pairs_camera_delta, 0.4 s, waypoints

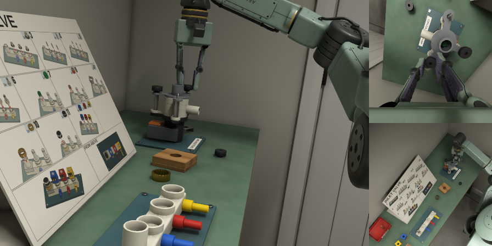R 9 -100 998, -10 97 22, -98 -6 -17, 24. Base. Camera 261, 10 -97 -21

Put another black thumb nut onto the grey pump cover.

position x=+0 y=+3 z=+1 rotation rx=-0.5 ry=+4.9 rz=+1.2 grip=-5 | base forward=+0 left=+0 turn_left=+0.0
